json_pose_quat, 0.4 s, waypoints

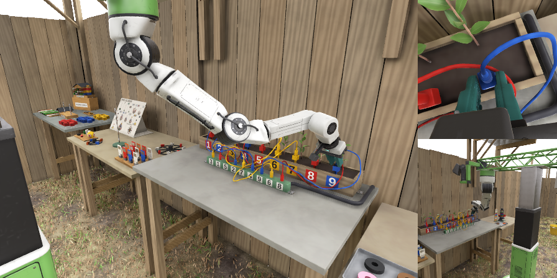R 949 -414 127, 59 -9 -80, -15 -99 0, 21. Base. Camera -93 -712 538, 68 67 -30, 70 -72 -2
{"arm": {"position": [0.949, -0.414, 0.127], "rotation": [0.025, 0.946, -0.069, 0.316], "gripper": 0.021}, "base": [0.000, 0.000, 0.000]}

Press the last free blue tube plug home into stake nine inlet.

{"arm": {"position": [0.950, -0.413, 0.130], "rotation": [0.023, 0.944, -0.069, 0.320]}}
